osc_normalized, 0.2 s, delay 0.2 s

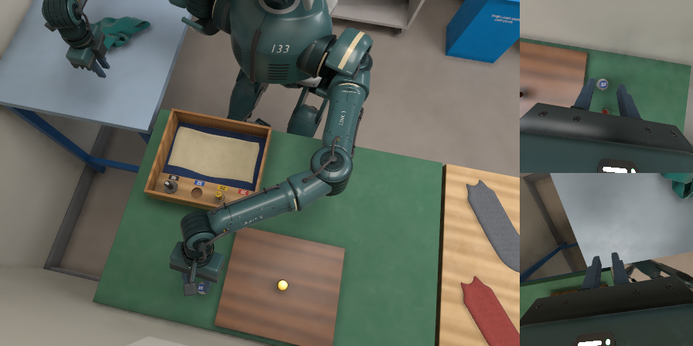R 357 -379 153, 0 0 -100, -94 -34 0, 20. L 694 178 111, 47 13 -87, 26 -97 0, 40. Base. Camera 620 315 961, -27 -17 -95, -53 85 0

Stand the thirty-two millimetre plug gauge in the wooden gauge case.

[0.000, 0.000, 0.000, 0.000, 0.000, 0.000, 0.63, 0.003, -0.004, -0.036, 0.000, 0.000, 0.000, 0.27, 0.000, 0.000, 0.000]
